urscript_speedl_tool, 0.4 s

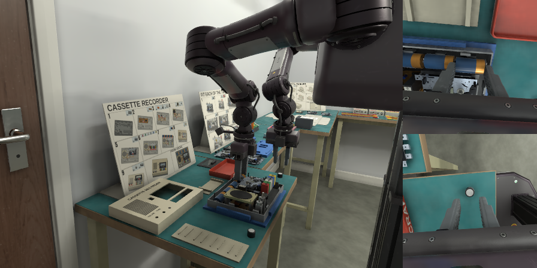R 313 332 964, 9 98 15, 87 0 -49, 30. L 148 354 872, 0 100 0, 49 0 87, 47. Base. Camera 1183, 1 24 97, 100 -3 0

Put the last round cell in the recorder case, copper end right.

speedl(in_tool([0.000, 0.000, 0.000, 0.00, 0.00, 0.00]), a=5) # right
rq_move(185) # right
speedl(in_tool([0.000, 0.001, -0.001, 0.00, 0.00, 0.00]), a=5) # left
rq_move(111) # left
set_base([0.000, 0.000, 0.000])
